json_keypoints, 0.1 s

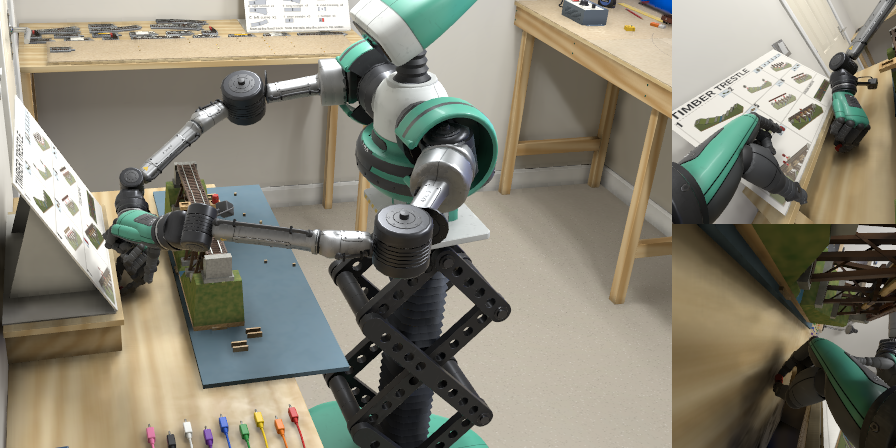R 634 55 18, 62 49 -62, -68 73 -10, 2, tips 15 35 124, 16 59 126, 7 45 63, -10 41 57, -22 41 52. L 626 185 160, 29 -36 -89, -57 68 -46, 67, tips 16 9 124, 15 -102 125, 6 -43 74, -10 -40 66, -22 -39 60. Base. Camera 729 1656 981, -28 -84 -46, -96 29 6
{"right": {"points": [559.5, -3.3, 91.6, 641.0, 47.4, 18.7, 626.2, 63.4, 16.6], "thumb": [15.3, 34.7, 124.0], "index": [15.7, 58.6, 125.5], "middle": [6.7, 44.6, 63.4], "ring": [-9.9, 41.2, 57.0], "little": [-21.6, 41.1, 51.6]}, "left": {"points": [590.9, 228.0, 265.8, 601.4, 214.2, 139.3, 650.6, 155.1, 179.7], "thumb": [15.6, 8.9, 124.0], "index": [15.1, -102.5, 124.8], "middle": [6.1, -43.5, 74.3], "ring": [-9.9, -40.0, 66.2], "little": [-21.6, -39.0, 59.5]}, "base": [0.0, 0.0, 0.000]}

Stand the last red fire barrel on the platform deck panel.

{"right": {"points": [553.8, -9.9, 96.3, 629.2, 46.4, 21.2, 614.7, 60.2, 19.6], "thumb": [16.3, 39.9, 122.9], "index": [16.8, 53.4, 124.2], "middle": [6.7, 44.0, 65.0], "ring": [-10.7, 41.9, 58.2], "little": [-21.5, 40.8, 52.7]}, "left": {"points": [590.6, 227.9, 265.8, 601.2, 214.1, 139.4, 650.3, 155.1, 179.7], "thumb": [15.5, 8.9, 124.5], "index": [15.1, -102.6, 125.1], "middle": [6.1, -43.5, 73.7], "ring": [-9.9, -39.9, 66.2], "little": [-21.5, -39.0, 59.4]}}
